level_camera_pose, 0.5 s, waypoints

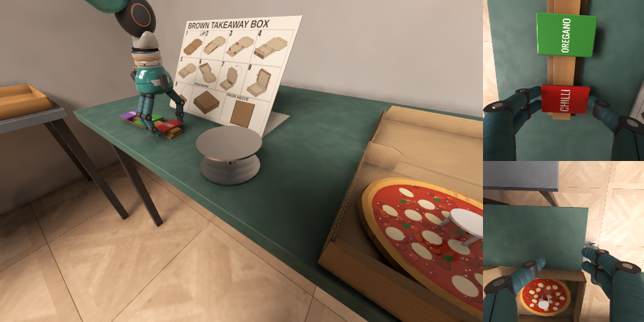R 462 59 -95, 0 100 1, -52 1 -85, 54, tips 0 -36 145, 12 35 146, -12 35 146. L -212 208 444, 0 100 0, 54 0 84, 66, tips 0 44 146, 12 -39 147, -12 -39 147. Base. Head 31 38. Camera 233, 0 61 79, 100 0 0
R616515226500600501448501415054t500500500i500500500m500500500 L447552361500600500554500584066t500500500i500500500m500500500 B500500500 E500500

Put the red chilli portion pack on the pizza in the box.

R616515226500600501448501415055 L447547361500600500554500584051t500494500i500505499m500505499
